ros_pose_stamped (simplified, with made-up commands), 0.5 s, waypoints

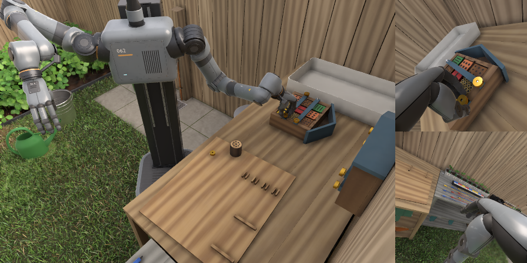R 451 -260 354, 0 1 -100, 94 34 1, 96, tips 17 -13 122, 29 106 123, 6 107 125, -18 107 121. L 211 626 100, 1 0 -100, 47 -89 1, 21, tips 17 -27 123, 25 -64 125, 6 -66 124, -13 -40 67. Base. Camera 1196 232 946, -73 -1 -68, 3 100 -5
right_pose: {position: {x: 0.4505, y: -0.2603, z: 0.3538}, orientation: {x: -0.576, y: -0.817, z: -0.004, w: 0.001}}
right_gripper: {position: 0.0960}
right_thumb: {thumb_x: 0.0168, thumb_y: -0.0127, thumb_z: 0.1219}
right_index: {index_x: 0.0291, index_y: 0.1060, index_z: 0.1235}
right_middle: {middle_x: 0.0056, middle_y: 0.1070, middle_z: 0.1246}
right_ring: {ring_x: -0.0180, ring_y: 0.1068, ring_z: 0.1211}
left_pose: {position: {x: 0.2109, y: 0.6264, z: 0.1002}, orientation: {x: 0.971, y: 0.240, z: 0.006, w: 0.002}}
left_gripper: {position: 0.0214}
left_thumb: {thumb_x: 0.0173, thumb_y: -0.0267, thumb_z: 0.1234}
left_index: {index_x: 0.0250, index_y: -0.0638, index_z: 0.1249}
left_middle: {middle_x: 0.0056, middle_y: -0.0656, middle_z: 0.1244}
left_ring: {ring_x: -0.0131, ring_y: -0.0405, ring_z: 0.0667}
base: {forward: 0.0000, left: 0.0000, turn_left: 0.000}

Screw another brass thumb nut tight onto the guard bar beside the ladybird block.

right_pose: {position: {x: 0.4509, y: -0.2601, z: 0.3537}, orientation: {x: -0.576, y: -0.817, z: -0.004, w: 0.001}}
left_pose: {position: {x: 0.2115, y: 0.6264, z: 0.0990}, orientation: {x: 0.999, y: 0.053, z: 0.005, w: 0.003}}
left_gripper: {position: 0.0014}
left_thumb: {thumb_x: 0.0189, thumb_y: -0.0470, thumb_z: 0.1179}
left_index: {index_x: 0.0239, index_y: -0.0495, index_z: 0.1213}
left_middle: {middle_x: 0.0056, middle_y: -0.0553, middle_z: 0.1208}
left_ring: {ring_x: -0.0131, ring_y: -0.0405, ring_z: 0.0642}
